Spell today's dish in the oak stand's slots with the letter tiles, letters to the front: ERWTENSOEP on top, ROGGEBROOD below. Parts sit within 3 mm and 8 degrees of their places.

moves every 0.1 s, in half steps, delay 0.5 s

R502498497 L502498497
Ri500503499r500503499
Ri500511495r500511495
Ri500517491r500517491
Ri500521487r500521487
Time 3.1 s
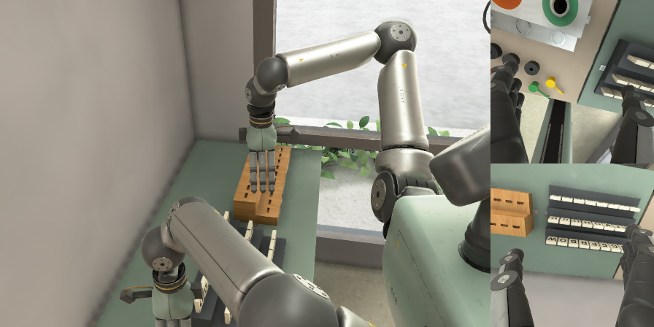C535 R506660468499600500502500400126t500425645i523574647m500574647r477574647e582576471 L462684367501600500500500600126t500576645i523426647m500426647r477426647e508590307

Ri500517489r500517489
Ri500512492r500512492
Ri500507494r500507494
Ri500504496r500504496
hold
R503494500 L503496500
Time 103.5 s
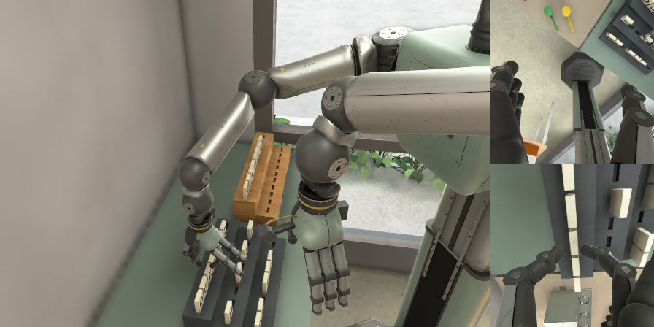C535 R466715435500600500598500480021t500480645i523603629m500519646r477603629e506610488 L524637365500600501470499595126t500576645i523426647m500426647r477426647e582538324

R504512502
R506526501t500502500m500499500
R506534501t500505500m500496500
R503532500
R501522502t500505500m500496500
R501510502t500505500m500496500
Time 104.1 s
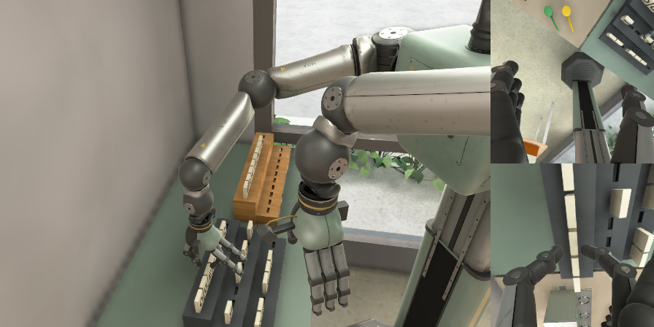C535 R466715435500600500598500480021t500480645i523603629m500519646r477603629e506610488 L524637365500600501470499595126t500576645i523426647m500426647r477426647e582538324

R503504500t500505500m500496500
Rt500505500m500496500
Rt500502499m500496499
R504496502t500507497i500497503m500488495r500498502
R501484502t500512494i500494505m500480490r500494505
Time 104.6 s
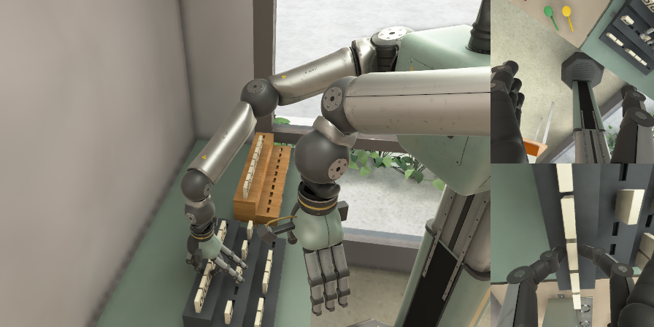C535 R466723435500600500598500480013t500484645i523603629m500515646r477603629e508614485 L524637365500600501470499595126t500576645i523426647m500426647r477426647e582538324

R501466502t500513493i500494505m500478489r500492506
R501438502t500514494i500494505r500493506e488460511
R502418503i500494505r500494505
R504404505i500494505r500493505
R507408512i500494504
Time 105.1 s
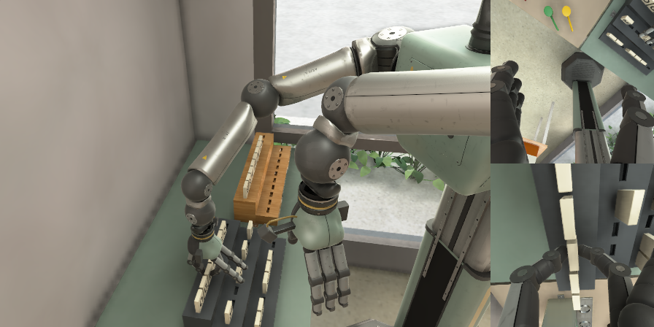C535 R467723435500600500598500480008t500487645i523602630m500513646r477602630e508615485 L524637365500600501470499595126t500576645i523426647m500426647r477426647e582538324

R509420536e493442540
R516442561i500497502r500501499e499446558
R524462585i500495503
R530478603
R532490612
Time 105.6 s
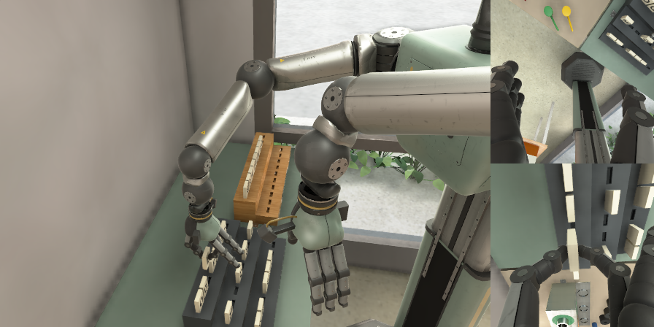C535 R467704436499600500598500480006t500488644i523592638m500512646r477590639e505604491 L524637365500600501470499595126t500576645i523426647m500426647r477426647e582538324

R530492610
R531494607i500498501m500478490
R531494607
R531494607
R531494607i500498501
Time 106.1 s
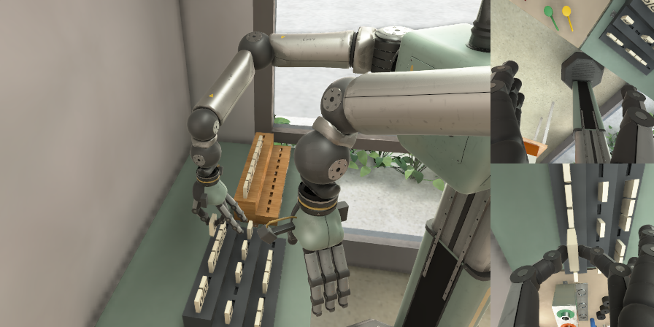C535 R471692454499600500598501480006t500488644i523586641m500512646r477584643e506593512 L524637365501600501470499595126t500576645i523426647m500426647r477426647e582537324

R530494606500500497500
R530494610
R532494609
R531494604i500498501
R531494607
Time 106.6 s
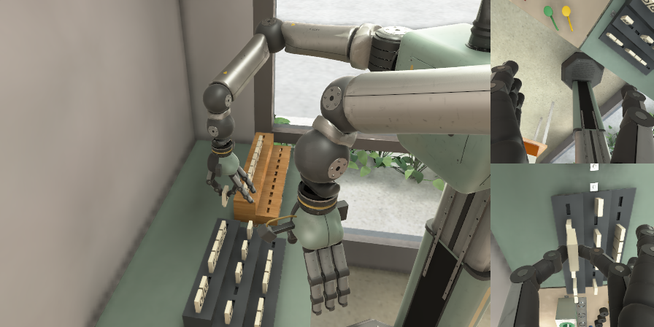C535 R480691486499600500598501480006t500488644i523584643m500512646r477584643e518591539 L524637366501600501470499595126t500576645i523426647m500426647r477426647e582537324

R531494604
R531494604
R531494607
R530492606
R530492606e559508525
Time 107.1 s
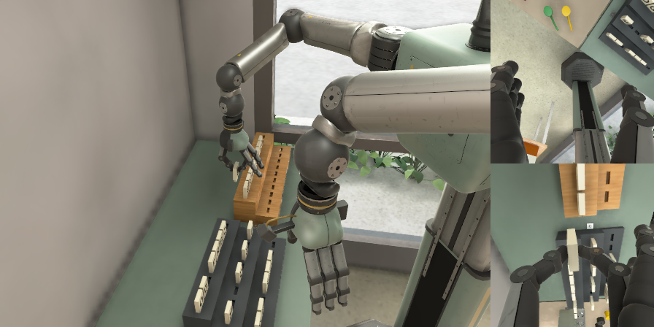C535 R487690517500600500598500480006t500488644i523582644m500512646r477584643e537591559 L524637366501600501470500595126t500576645i523426647m500426647r477426647e582537324

R530494606e554508519
R531494607e551508514
R530492606
R531494607
R532494606502500499500
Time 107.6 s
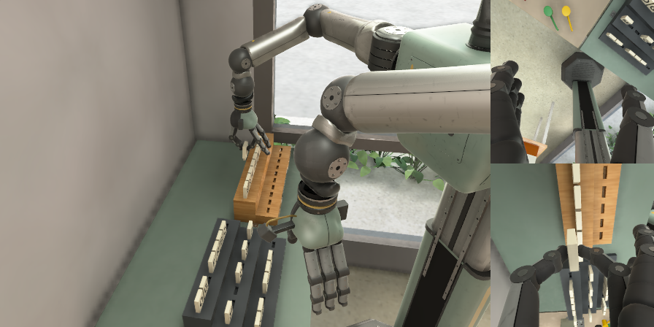C535 R495689546500600500598500480006t500488644i523581644m500512646r477584643e557591571 L524637366501600501470500595126t500576645i523426647m500426647r477426647e582537324

R531492607
R531494604
R528496604
R528508597500500500500
R526524588
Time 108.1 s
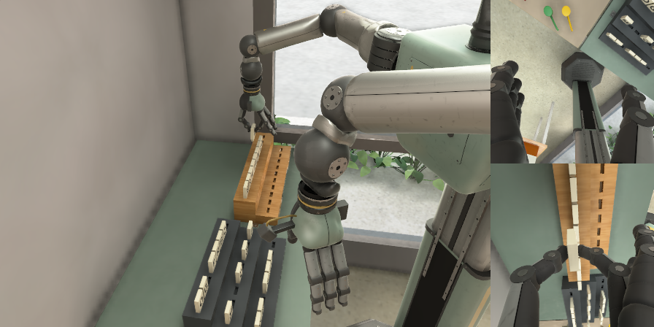C535 R503688576500600500598500480006t500488644i523581644m500512646r477584643e571593576 L524637366500600501470500595126t500576645i523426647m500426647r477426647e582538324

R519546561
R511564534
R506578515
R504580505
R503562498
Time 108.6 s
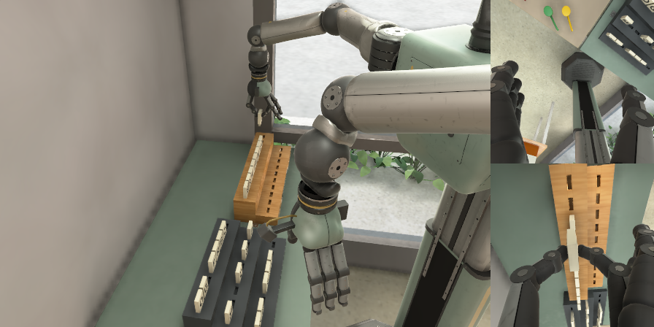C535 R510689605500600499598499480006t500488644i523581644m500512646r477584643e573592576 L524637366500600501470500595126t500576645i523426647m500426647r477426647e582538324

R505538496
R504518499501500502500
hold
hold
R502496496
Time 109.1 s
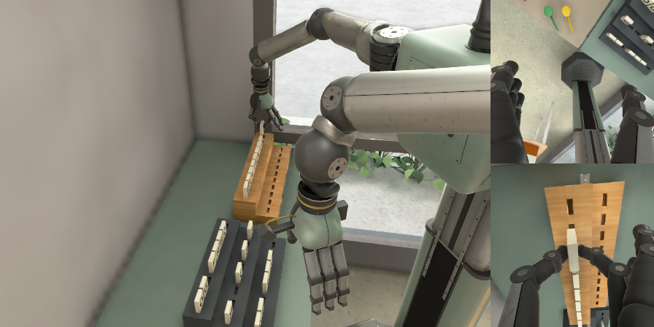C535 R511707612501600499598499480006t500488644i523581644m500512646r477584643e562594573 L524637366500600501470500595126t500576645i523426647m500426647r477426647e582538324

hold
hold
R502504496
R502510493
R501514494
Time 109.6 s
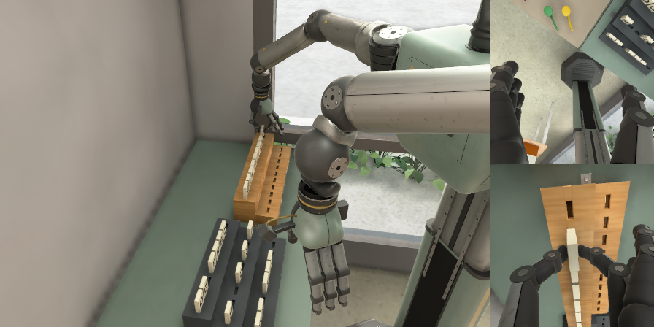C535 R512713612500600500598500480006t500488644i523581644m500512646r477584643e560595572 L524637366500600501470500595126t500576645i523426647m500426647r477426647e582538324

R502512496
R502512499
R504512499
R503510498
R502506499
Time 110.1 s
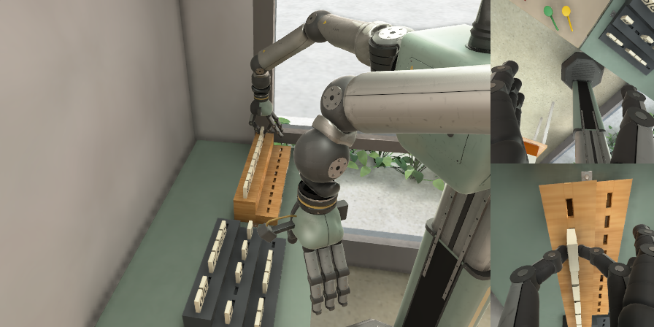C535 R511714611500600500598500480006t500488644i523581644m500512646r477584643e559596572 L524637366501600501470500595126t500576645i523426647m500426647r477426647e582538324

hold
hold
Rt500510496m500483493r500504498
Rt500503499m500494498r500501499
R500498497t500499500m500501500r500499500
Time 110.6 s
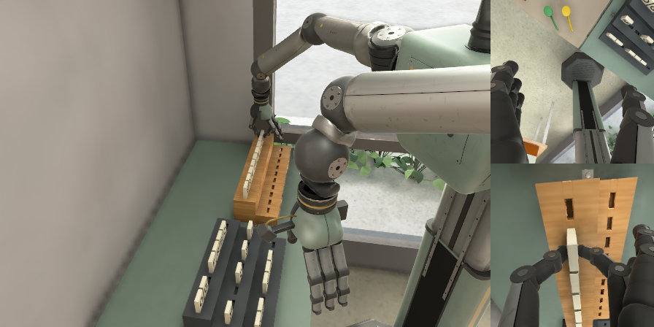C535 R511718611500600500598500480006t500488644i523581644m500512646r477584643e557597571 L524637366501600501470500595126t500576645i523426647m500426647r477426647e582538324

Rr500499501
R503498498t500499500r500497502
Rt500499500m500501500
Rt500496500i500504498m500503500r500503499
R502494499t500493500i500510494m500506500r500510494
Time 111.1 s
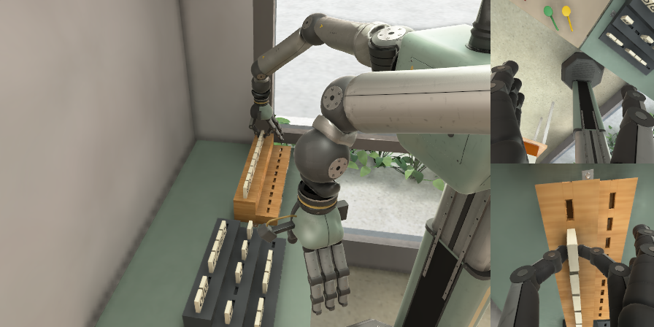C535 R511718611500600500598500480007t500488645i523581644m500512646r477586642e556597571 L524637366500600501470500595126t500576645i523426647m500426647r477426647e582538324

R502482499i500513492m500505500r500509494
R503466498t500496500i500512492m500502500r500511492
R504442495i500511492
R503428490i500509493r500508494
R500434470i500507494r500507494
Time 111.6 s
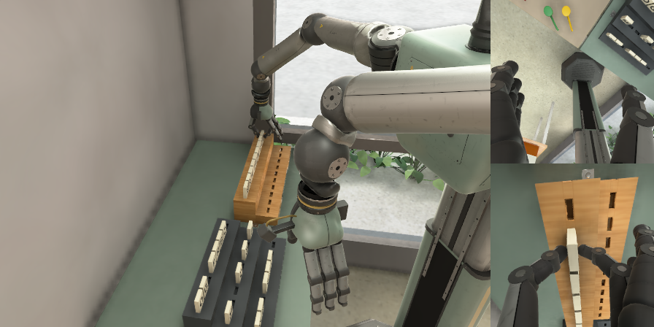C535 R511718611500600500598500480013t500485645i523583643m500515646r477585643e556597571 L524637366501600501470500595126t500576645i523426647m500426647r477426647e582538324

R496448445502500499500
R493470418503500498500r500503497
R490490397r500504497
R488502388502500499500
R488510388503500500500r500503497
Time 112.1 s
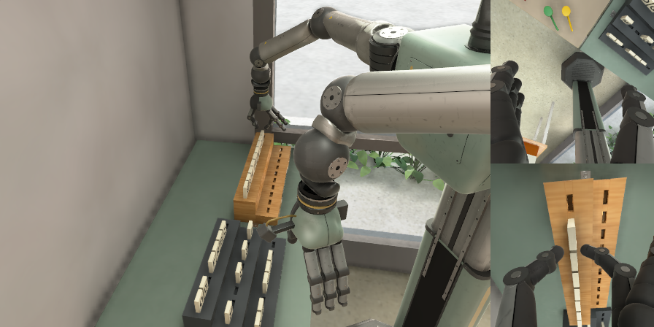C535 R511706609500600500598500480021t500480645i523600632m500518646r477598633e564594574 L524637366501600501470500595126t500576645i523426647m500426647r477426647e582538324

R488512388503500500500r500501499
R490512390503500500500
R489512386504500499500
R489512386
R488512388502500499500
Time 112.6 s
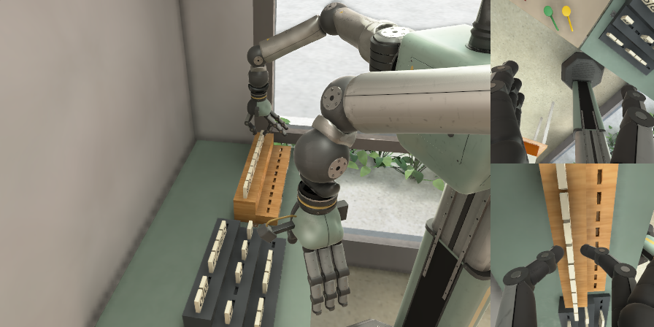C535 R508701585501600503598500480021t500480645i523602629m500518646r477602630e571591576 L524637366501600501470500595126t500576645i523426647m500426647r477426647e582538324

R490512387503500500500
R490512387504500499500
R490512387
R489512386503500500500
R490510390503500500500e419520443
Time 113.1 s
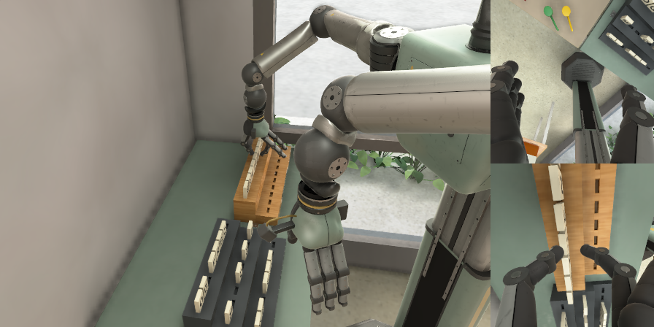C535 R505705554501600506598500480021t500480645i523602629m500518646r477603629e562592573 L524637366501600501470500595126t500576645i523426647m500426647r477426647e582538324

R488510388503500500500e417520433
R487512390504500499500e417518427
R488516388
R489520393503500500500
R494532409503500500500
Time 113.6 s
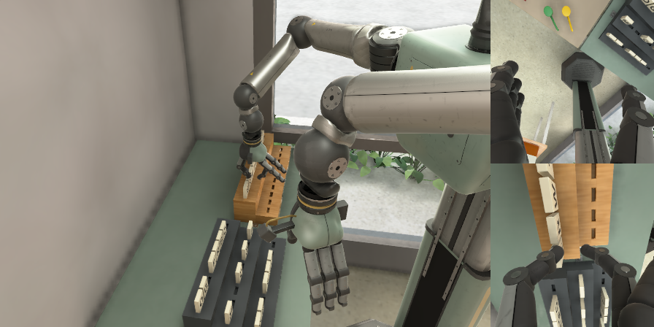C535 R501709524502600510598500480021t500480645i523602629m500518646r477603629e544597564 L524637366501600501470500595126t500576645i523426647m500426647r477426647e582538324

R495542426
R496540458
R500534483500500500500
R503518498
hold
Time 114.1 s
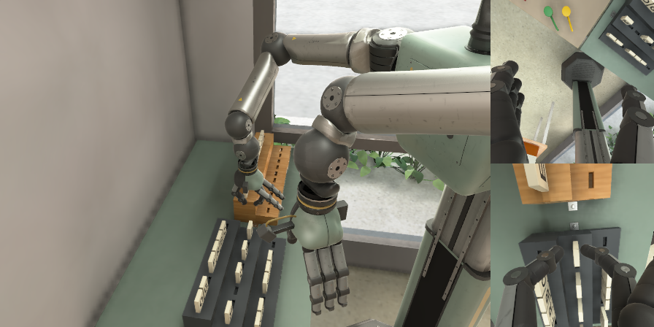C535 R498714494503599513598500480021t500480645i523602629m500518646r477603629e523603544 L524637366500600501470500595126t500576645i523426647m500426647r477426647e582538324

hold
hold
hold
hold
R502498499
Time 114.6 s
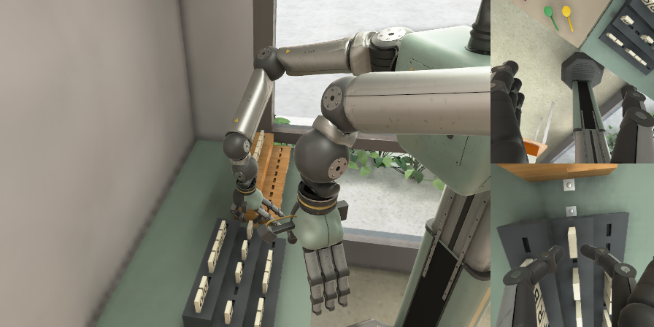C535 R497723486503599513598500479021t500480645i523602629m500518646r477603629e517610533 L524637366500600501470500595126t500576645i523426647m500426647r477426647e583538324

R502498499
hold
R502498499
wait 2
R502512499
R502528499t500502500m500499500
R503536500t500505500m500496500
R503534500
R503524500t500505500m500495500
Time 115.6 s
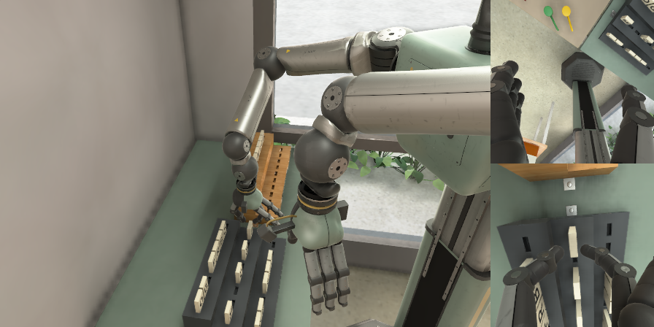C535 R497723486503599513598500479021t500480645i523602629m500518646r477603629e517610533 L524637366501600501470500595126t500576645i523426647m500426647r477426647e582538324

R504514499t500505500m500495500
Rt500505500m500495500
Rt500502500m500500501
Rt500504498i500499501m500492497r500498501
R501496502t500509495i500494505m500483492r500494505
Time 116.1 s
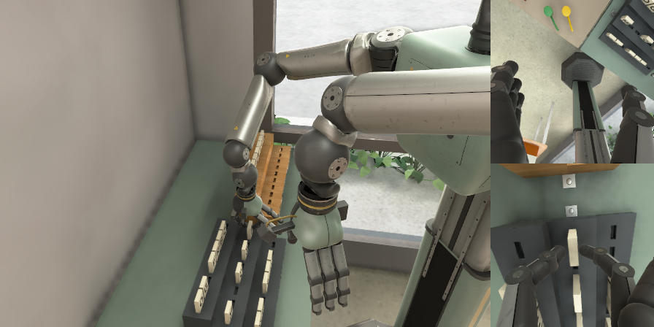C535 R497730486503599513598499479015t500483645i523602629m500516646r477603629e517614530 L524637366501600501470500595126t500576645i523426647m500426647r477426647e582538324

R500486500t500514493m500477488r500494505
R502468499i500494505m500479489r500494505
R502446503t500514494i500494505m500479490r500494505e497470510
R503430510i500493505r500493505
R505428534i500493505r500493504
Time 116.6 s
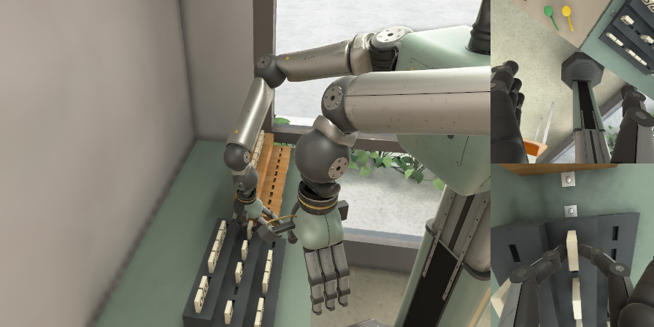C535 R497732486503599513598500479010t500486645i523602629m500513647r477603629e517615530 L524637366500600501470500595126t500576645i523426647m500426647r477426647e582538324

R512434559i500493504r500493504
R514450582i500493504r500493504
R516464598i500494504r500493504
R516472604i500494503r500493504
R516478604r500493503
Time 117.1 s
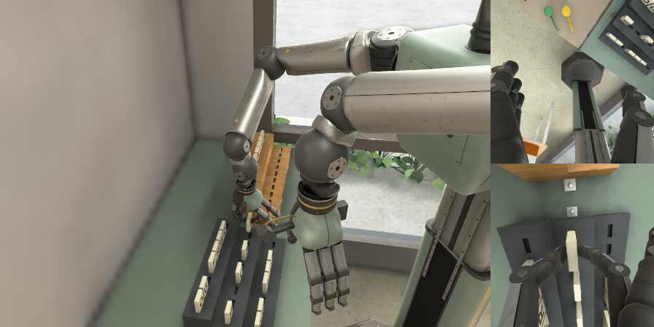C535 R497721487503599513598500479006t500488644i523593637m500511646r477593637e517609534 L524637366501600501470500595126t500576645i523426647m500426647r477426647e582538324

R515478606
R516478604i500497501
R516478601
R515478604
R515478604502500499500
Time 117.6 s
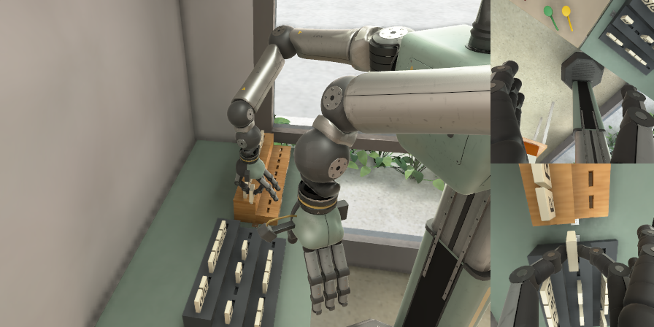C535 R499709507503599513598500479006t500488644i523585642m500511646r477584642e531600553 L524637366501600501470500595126t500576645i523426647m500426647r477426647e582538324

R517478605
R515478604
R515478604
R517478605
R516478601e542498513 Le498500501
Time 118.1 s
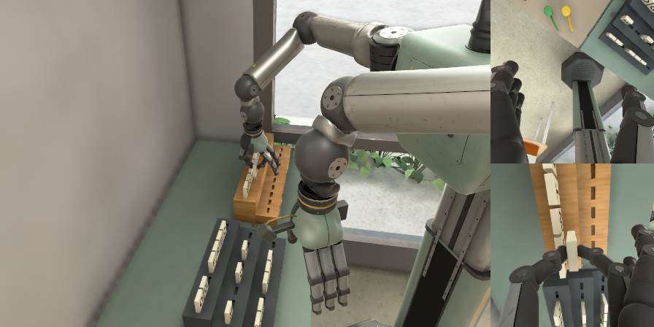C535 R503703538503599513598500480006t500488644i523579644m500511646r477578645e550595568 L524637366501600501470500595126t500576645i523426647m500426647r477426647e582538324

R516478604
R516478604
R517478602
R514478602
R514480602
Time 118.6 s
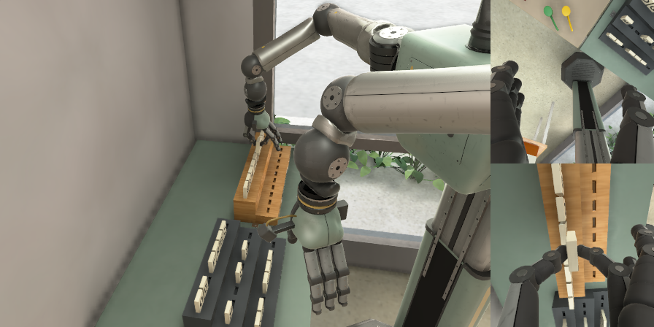C535 R507698567503599514598500480006t500488644i523579644m500511646r477578645e566591575 L524637366501600501470500595126t500576645i523426647m500426647r477426647e582538324

R516482601
R515494596
R514512582
R510536560
R507554535
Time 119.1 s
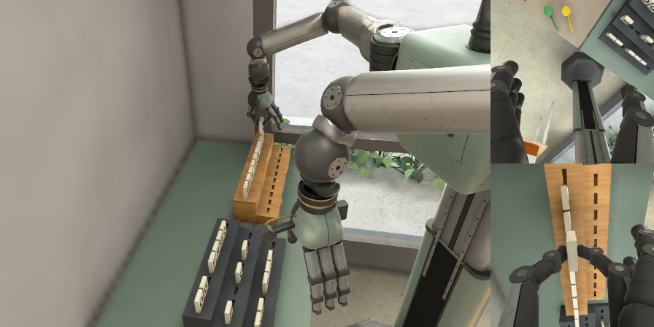C535 R510693597503599514598500480006t500488644i523579644m500511646r477578645e574590577 L524637366500600501470500595126t500576645i523426647m500426647r477426647e582538324

R505568514
R504572502
R503558498
R503534498
R504516499
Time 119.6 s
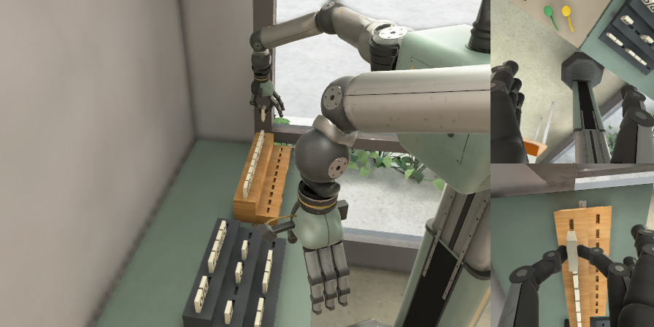C535 R514695620503599513598500480006t500488644i523579644m500511646r477578645e568591575 L524637366500600501470500595126t500576645i523426647m500426647r477426647e582538324

hold
hold
hold
hold
hold
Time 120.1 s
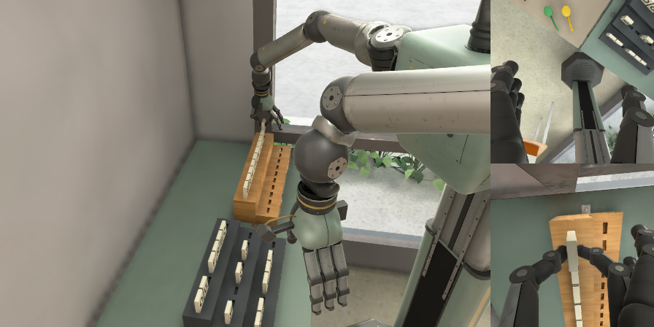C535 R514711622503599514598500480006t500488644i523579644m500511646r477578645e559596572 L524637366501600501470500595126t500576645i523426647m500426647r477426647e582538324

R503496498
hold
R503496498
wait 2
R502506496
R502514496
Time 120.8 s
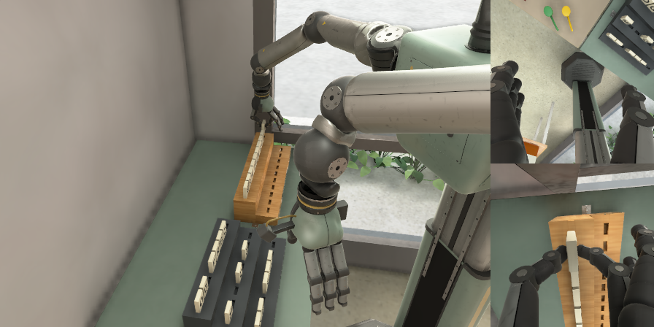C535 R514712622503599514598500480006t500488644i523579644m500511646r477578645e559596572 L524637366501600501470500595126t500576645i523426647m500426647r477426647e582538324

R502514496
R503512498
R503512498
R503512498
R503510498
R502506499
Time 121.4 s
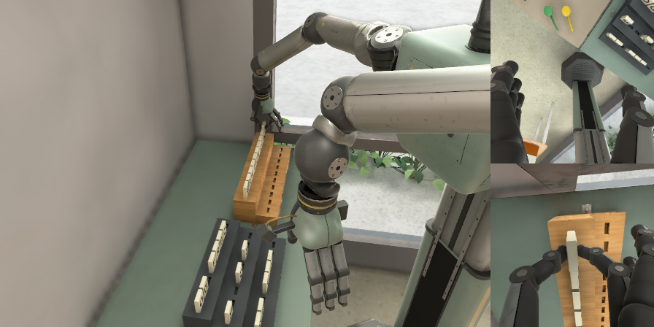C535 R514715622503599514598500480006t500488644i523579644m500511646r477578645e558597571 L524637366501600501470500595126t500576645i523426647m500426647r477426647e582538324

R502502499
hold
hold
Rt500507497m500489495
Rt500501500m500499500
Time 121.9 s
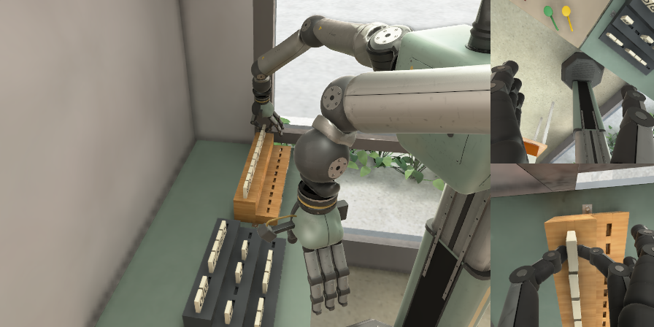C535 R514718622503599514598500480006t500488644i523579644m500511646r477578645e556599570 L524637366501600501470500595126t500576645i523426647m500426647r477426647e582538324

Rt500499500m500501500
Rt500499500
Rt500499500m500500499
Rt500498500i500502499m500501500r500502499
Rt500495500m500504500
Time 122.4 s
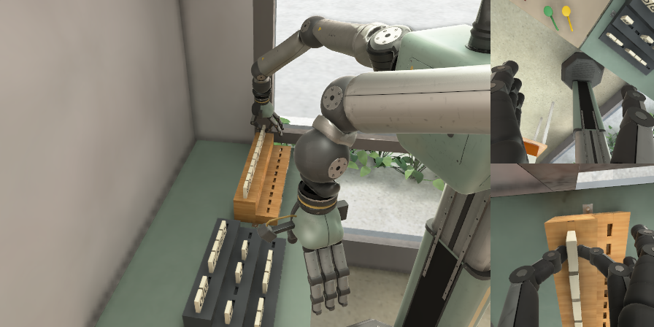C535 R514719622503599514598500480007t500488644i523579644m500512646r477578645e555599570 L524637366500600501470500595126t500576645i523426647m500426647r477426647e582538324

Rt500495500m500504500
Ri500505498r500505498
Ri500512493r500514493
Ri500516490r500516490
Rt500499500i500513491r500515490
R502496499i500511492r500511492
